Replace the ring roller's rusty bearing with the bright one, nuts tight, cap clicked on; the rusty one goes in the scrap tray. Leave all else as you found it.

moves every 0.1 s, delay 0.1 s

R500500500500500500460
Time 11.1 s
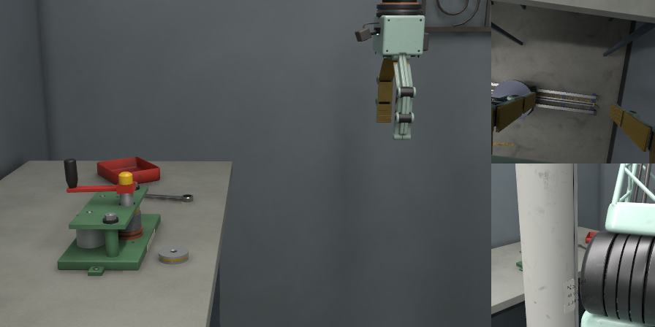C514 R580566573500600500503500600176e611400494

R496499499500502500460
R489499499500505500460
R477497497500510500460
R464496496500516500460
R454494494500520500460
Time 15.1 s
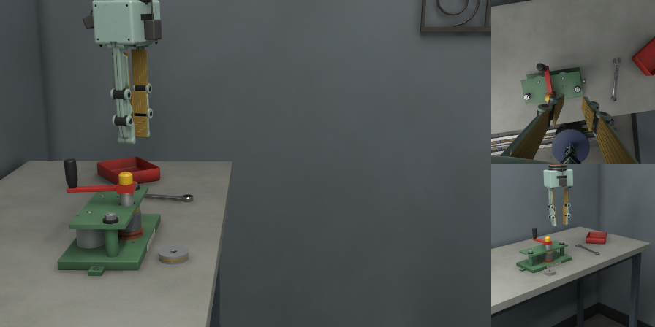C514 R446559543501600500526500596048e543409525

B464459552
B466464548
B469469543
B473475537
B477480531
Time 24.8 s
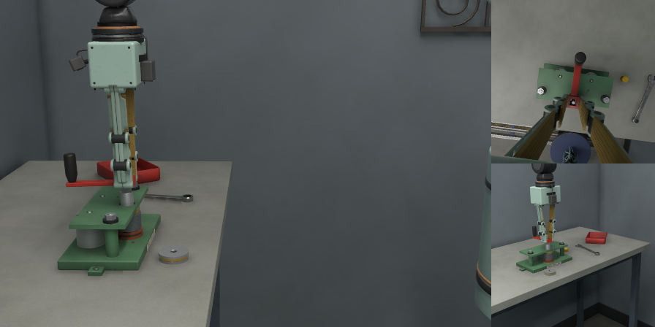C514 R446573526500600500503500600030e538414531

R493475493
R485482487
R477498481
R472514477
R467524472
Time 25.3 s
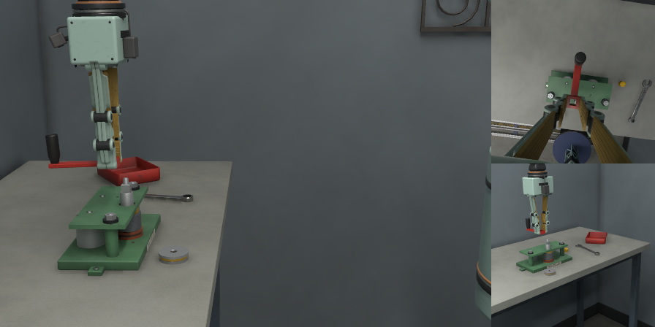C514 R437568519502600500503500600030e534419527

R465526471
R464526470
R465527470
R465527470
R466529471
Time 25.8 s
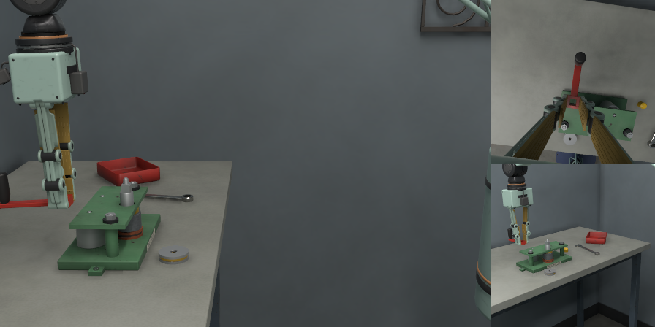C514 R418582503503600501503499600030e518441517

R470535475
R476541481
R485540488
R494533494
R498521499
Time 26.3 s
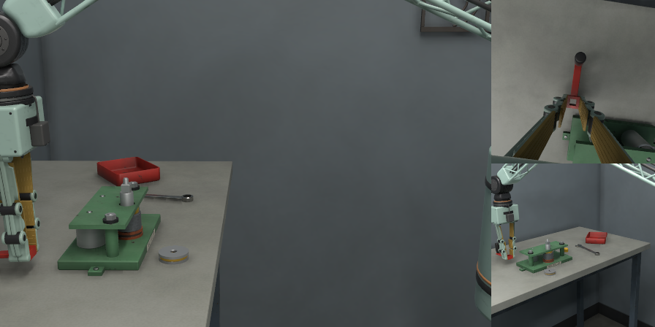C514 R407601494502600501503499600030e508461511

R500513500
R500505501
R501502500500500501517
hold
hold
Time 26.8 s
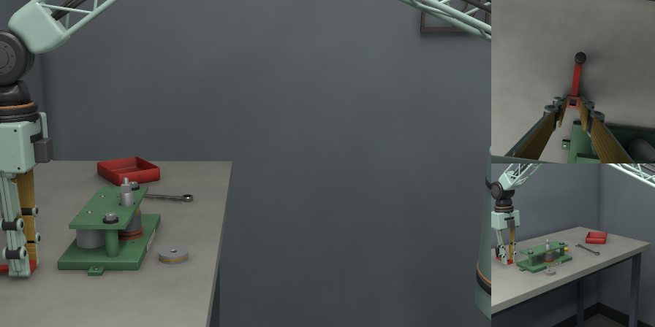C514 R408605494500600500503500600030e508461511

hold
hold
hold
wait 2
R500492500
R500481500500501500500
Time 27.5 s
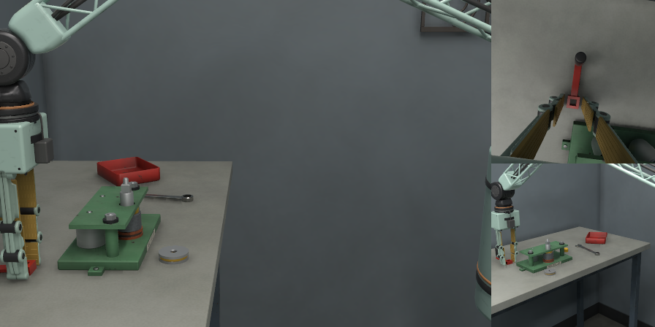C514 R408603494500600500503500600047e509460511

R501465501500503500500
R504455501500508500485
R513455503500521499500
R520463504500533499500
R524478506500539499500
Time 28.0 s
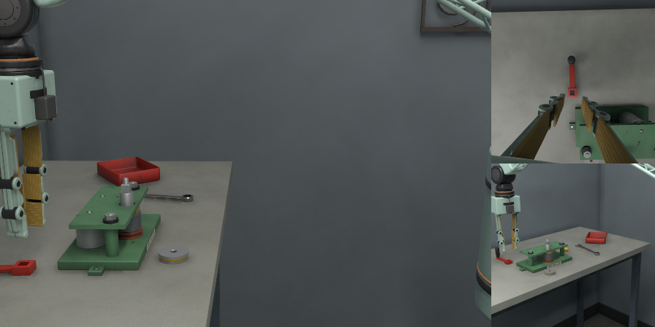C514 R412584495499600500532500595034e517445513

R525488506500541499500
R525494505500541499500
R525495505500540498500
R525494505500540498500
R524495506500541498500
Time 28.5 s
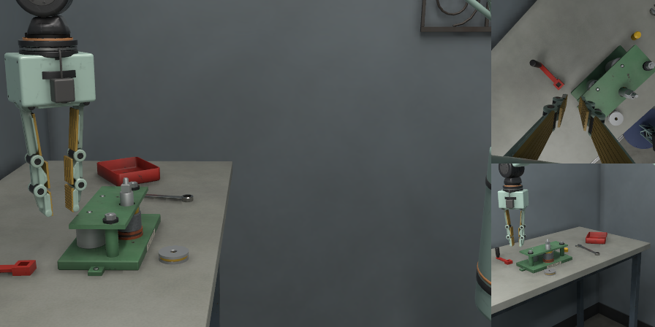C514 R426579498499600500589501546032e525431515

R525494506500541499500
R525494506500541499500
R525494505500540499500
R523495505500538498500
R520500504500533498500
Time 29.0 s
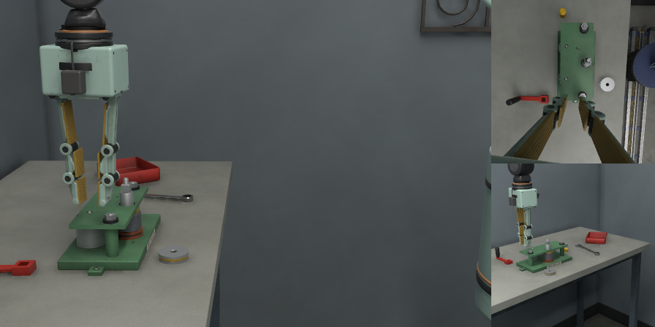C514 R439576501499600500596501472032e533421516

R514512503500524498500
R509521502500514499500
R503520501500506499500
R501512500500501499479
R500505500
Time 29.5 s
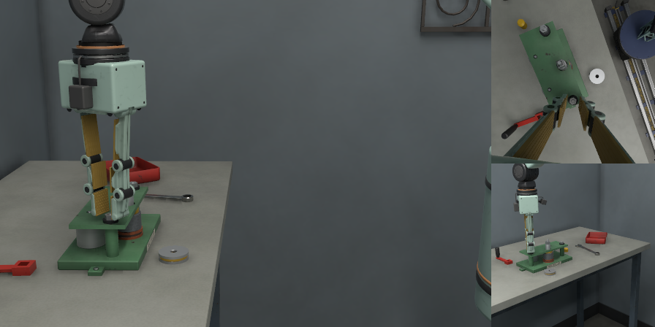C514 R444583502500600500586500449032e532422516

hold
hold
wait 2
R500500500500499500500
R500500500500495500500
R500500500500488500500
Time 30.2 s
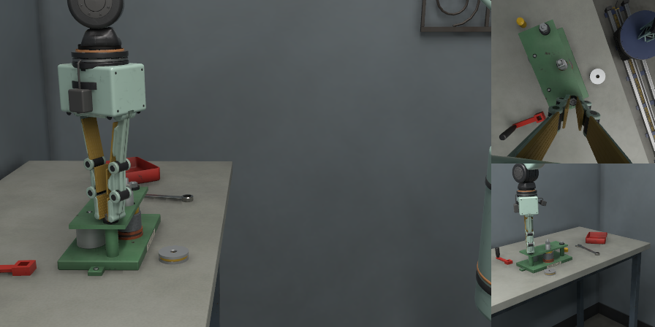C514 R443584502500600500587500452016e532423516

R500500500500480500500
R500500500500476500500
R500500500500480500500
R500500500500488500500
R500500500500494500500
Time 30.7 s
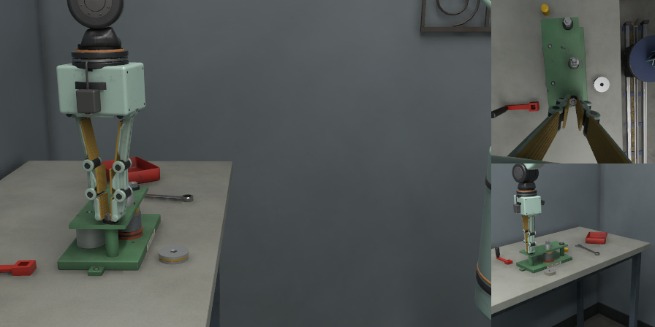C514 R443584502500600500598500482016e532423516

hold
hold
R500500500500484500500
R500500500500467500500
R500500500500460500500
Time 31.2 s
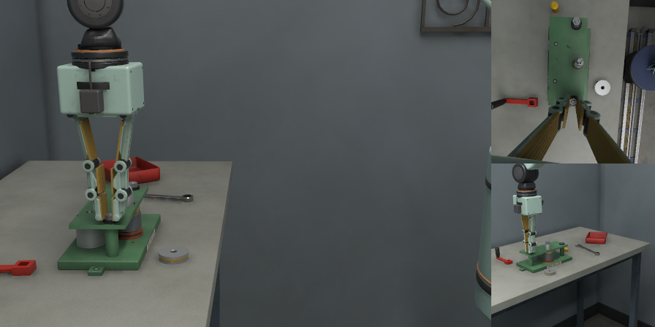C514 R444584502500600500600500502016e532423516

R500500500500460500500
R500500500500460500500
R500500500500460501500
R500500500500460501500
R500500500500461500500
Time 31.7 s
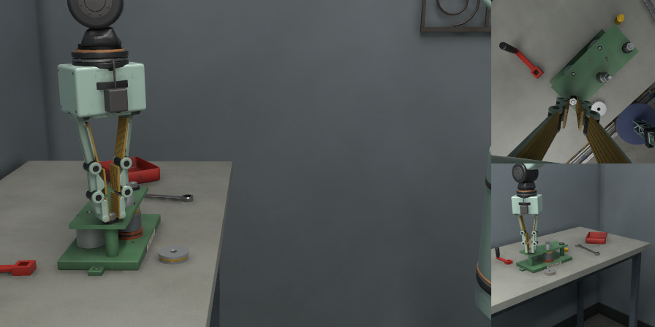C514 R444584502500600500571500570016e532422516

R499500500500461499500
R499500500500460500500
R500500500500460501500
R500500500500460501500
R499500500500460500500
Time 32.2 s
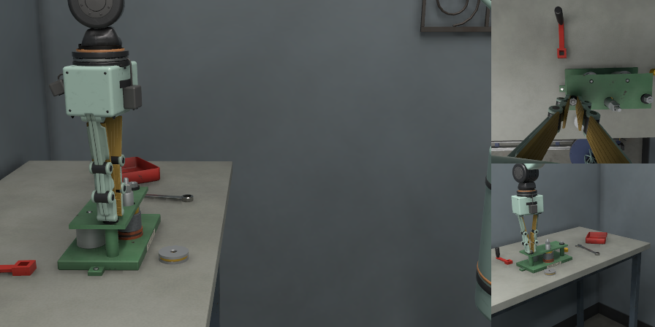C514 R444584502500600500504500600016e532422517

R499500500500460500500
R499500500500460500500
R500500500500460501500
R500500500500461501500
R500500500500461500500
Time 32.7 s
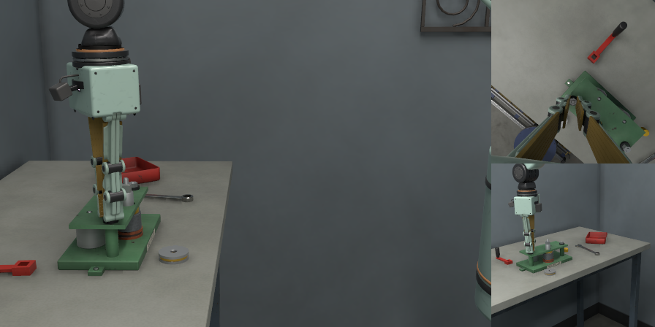C514 R444584502500600500434500575016e532422517

R499500500501460500500
R500500500500460500500
R500500500500460500500
R500500500500460500500
R500500500500460501500
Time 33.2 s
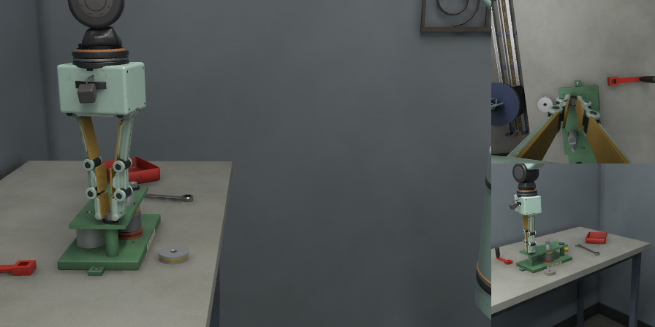C514 R444584502500600500400500509016e532422517

R500500500500460500500
R500500500500460500500
R500500500500460500500
R500500500500460500500
R500500500500461500500
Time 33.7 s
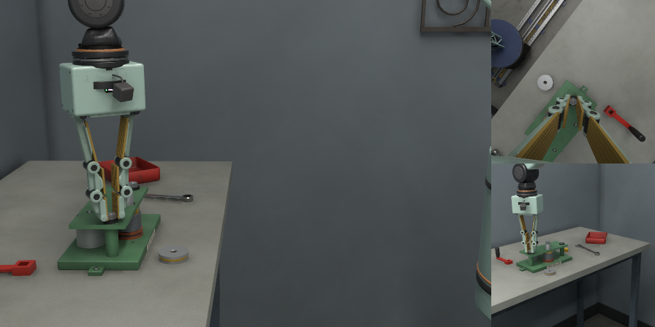C514 R443584502500600500422500438016e532422517

R500500500500461500500
R501500500500460500500
R501500500500460500500
R501500500500464500510
R501500500500479500500
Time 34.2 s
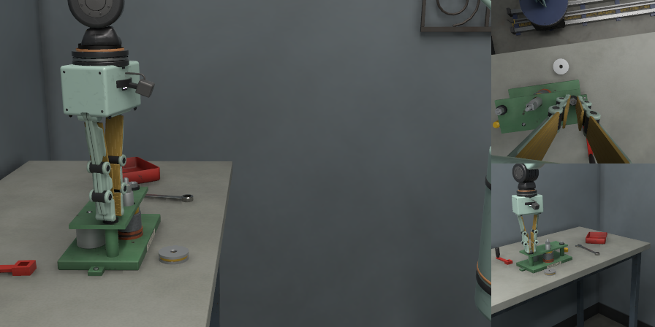C514 R443584502500600500485500401016e532422516

R501500500500493500500
hold
R499500500500504500500
R500500500500520500500
R500500500500535500500
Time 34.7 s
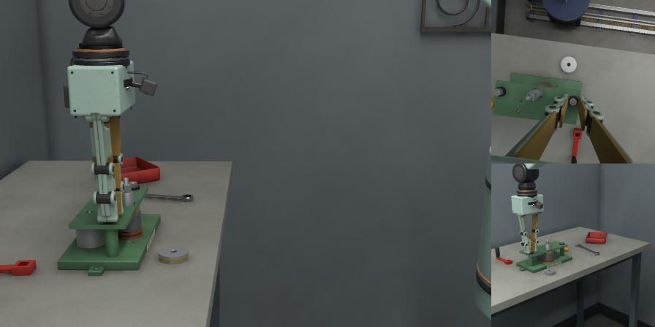C514 R443584502500600500491500400026e532422516

R500500500500540500500
R500500500500541500500
R500500500500541500500
R500500500500541500500
R500500500500541500500
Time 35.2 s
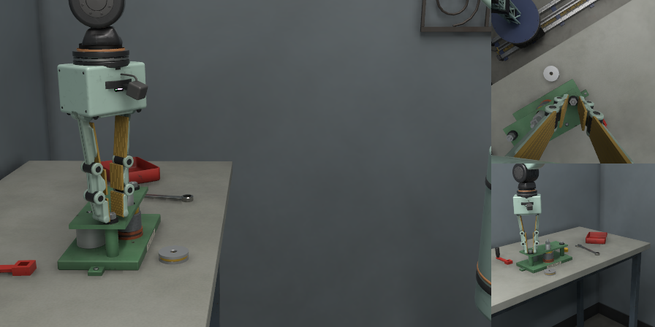C514 R444584502500600500425500434026e532422516

R500500500500541500500
R500500500500541500500
R500500500500541500500
R500500500500541500500
R500500500500541500500
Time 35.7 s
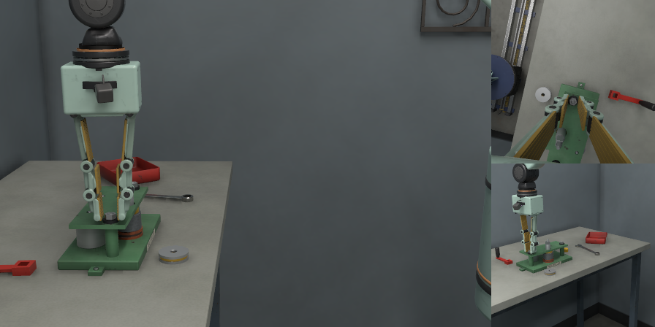C514 R444584502500600500400500506026e532422516

R500500500500541500500
R500500500500541500500
R500500500500541500500
R500500500500541500500
R500500500500541500500
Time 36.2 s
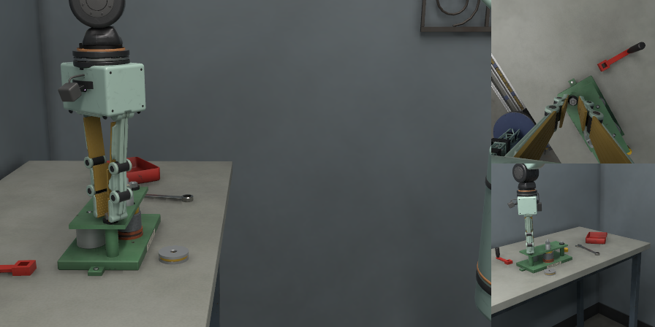C514 R444584502500600500433500574026e532422516

R500500500500541500500
R500500500500541500500
R500500500500541500500
R500500500500540500500
R500500500500540500500
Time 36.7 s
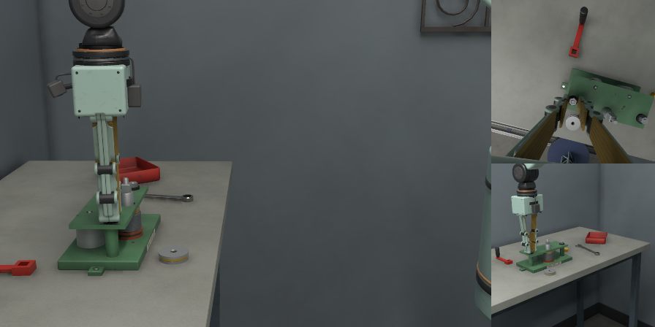C514 R444584502500600500505500600026e532422516

R500500500500541500500
R500500500500541500500
R500500500500541500500
R500500500500541500500
R500500500500541500500
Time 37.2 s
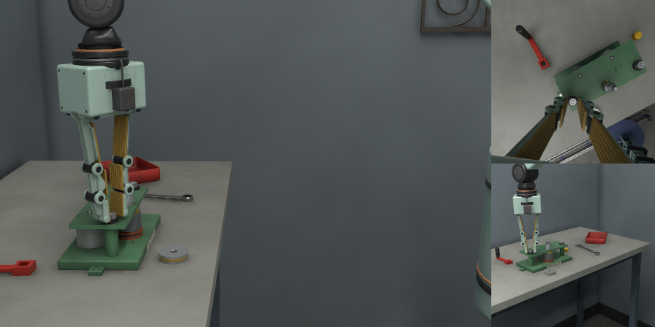C514 R444584502500600500573500568026e532422516

R500500500500541500500
R500500500500541500500
R500500500500541500500
R500500500500541500500
R500500500500541500500
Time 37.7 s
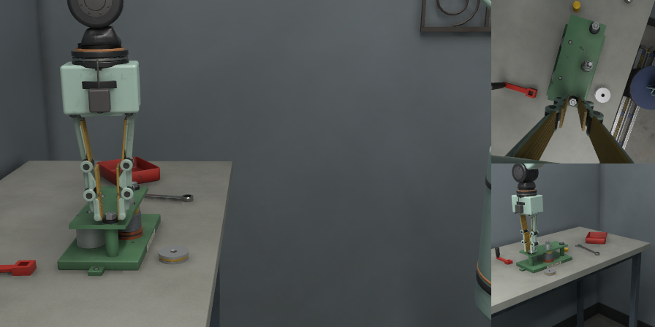C514 R444584502501600500600499497026e532423516

R500500500500541501500
R500500500500532501484
R500500500500515500500
hold
hold
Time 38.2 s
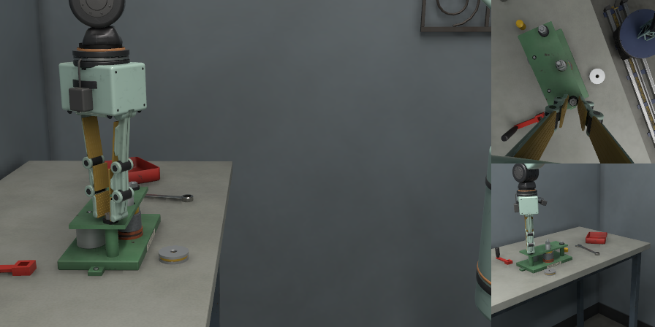C514 R444584502500600500584500446018e532422516

hold
hold
R500500500500490500500
R500500500500474500500
R500500500500463500500
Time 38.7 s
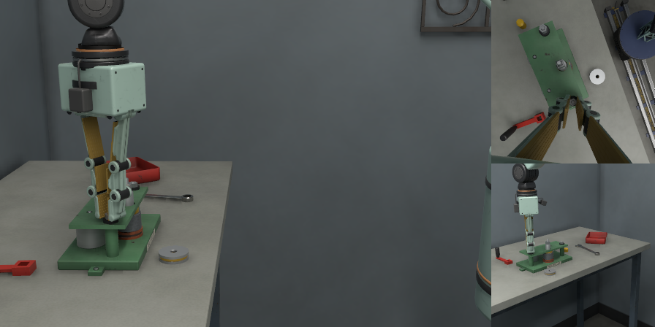C514 R444584502500600500590500457016e532422516

R500500500500459500500
R500500500500459500500
R500500500500459500500
R500500500500459500500
R500500500500459500500
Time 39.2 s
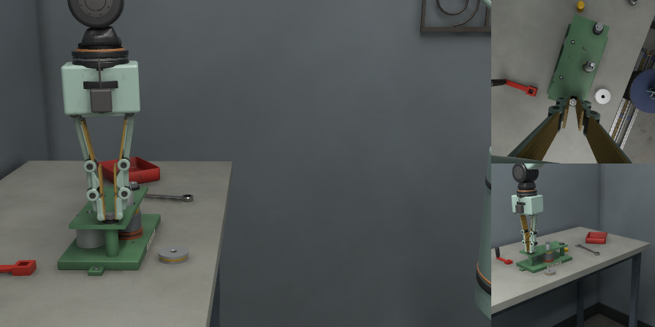C514 R443584502500600500595500532016e532422516

R500500500500459500500
R500500500500459500500
R500500500500459500500
R500500500500459500500
R501500500500459500500
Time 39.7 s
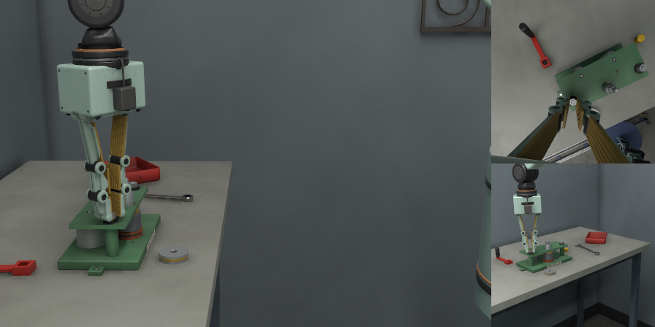C514 R443584502500600500538500593016e532422516

R501500500500459500500
R501500500500459500500
R501500501500459500500
R500500501500460500500
R500500501500460500500
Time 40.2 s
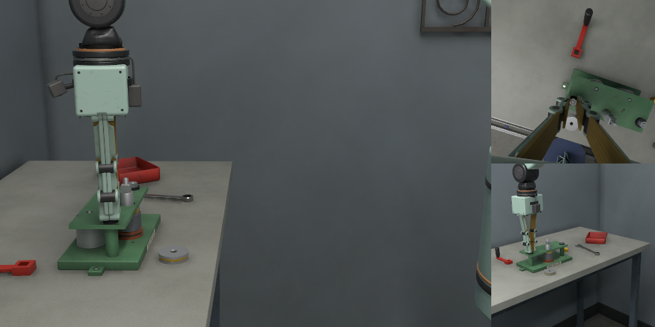C514 R443584502500600500462500593016e532422517

R500500500501459500500
R500500501501458500500
R500500501500459500500
R500500501500459500500
R500500501501459500500
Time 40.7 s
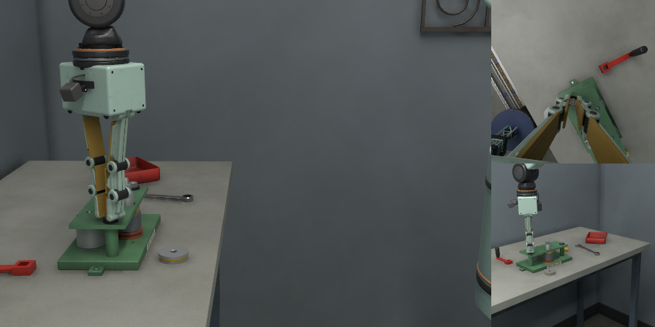C514 R443584502500600499408500539016e532422517

R500500501501459500500
R500500501500459500500
R500500501500459500500
R500500501500459500500
R500500501501459500500
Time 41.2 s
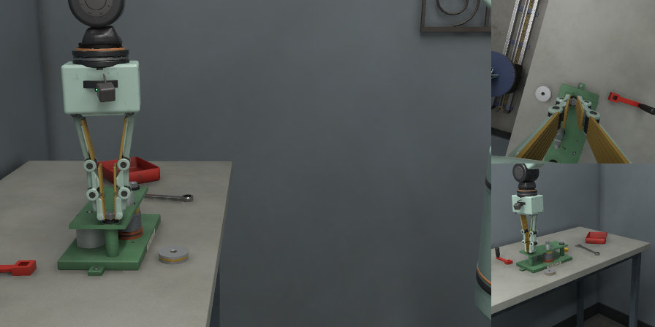C514 R444584502500600499404500470016e532422517

R500500501501459500500
R500500501500459501500
R500500501500459500500
R500500501500459500500
R500500501501459500500
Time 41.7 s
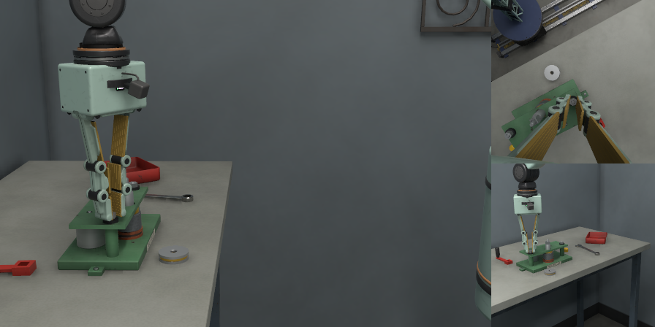C514 R444584502500600500453500412016e532422517

R500500501500461500500
R500500501500475500500
R500500501500491500500
hold
hold
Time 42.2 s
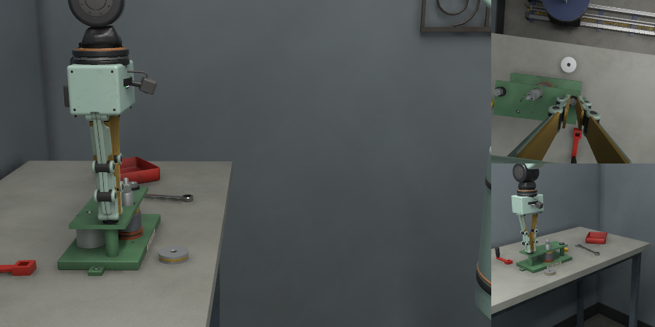C514 R444584502500600500497500400016e532422517

R500500500500501500510
hold
hold
hold
hold
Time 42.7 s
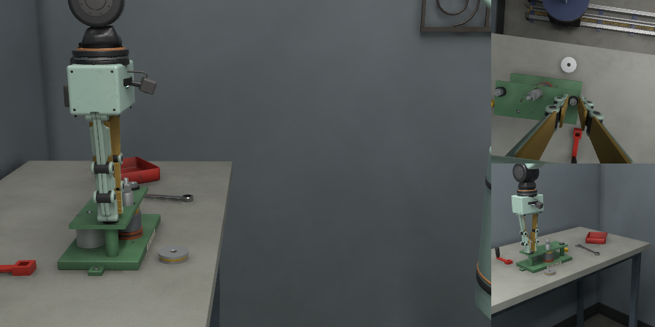C514 R444584502500600500497500400026e532422517

hold
R500500500500508500500
R500500500500524500500
R500500500500536500500
R500500500500541500500
R500500500501541500500
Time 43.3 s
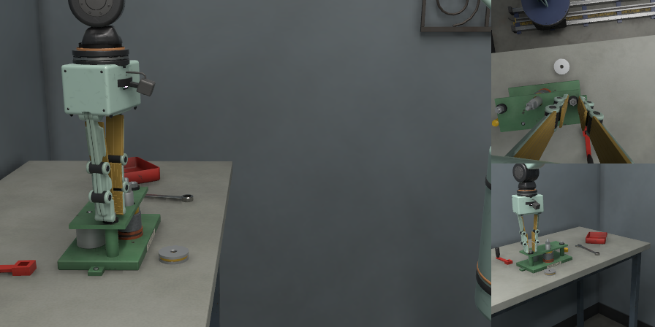C514 R444584502500600499459500409026e532422517

R500500500501541500500
R500500500500541500500
R500500500500541500500
R500500500500541500500
R500500500500541500500
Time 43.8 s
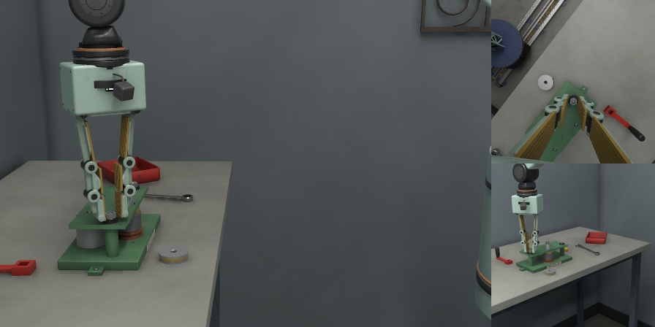C514 R444584502500600500404500472026e532422517

R500500500500541500500
R500500500500541500500
R500500500500541500500
R500500500500541500500
R500500500500541500500
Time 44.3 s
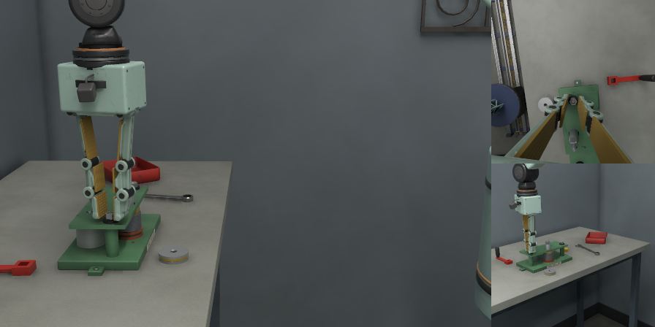C514 R444584502500600500409500540026e532422517

R500500500500541500500
R500500500500541500500
R500500500500541500500
R500500500500540500500
R500500500500540500500
